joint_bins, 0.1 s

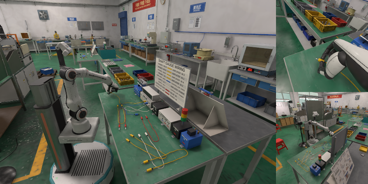R joints -54 -8 126 23 33 -28, 278 462 843, -24 17 -96, 57 82 0, 0, tips 24 51 154, 26 79 156, 10 63 89, -14 60 80, -31 59 72. Torso joints 295. Base. Camera 540 -1045 1554, 4 91 -42, 100 -4 0

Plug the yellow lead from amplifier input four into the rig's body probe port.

125 123 127 102 128 166 0 128 130 127 128 127 127 128 128 128 127 129 128 128 128 128 128 128 128 128
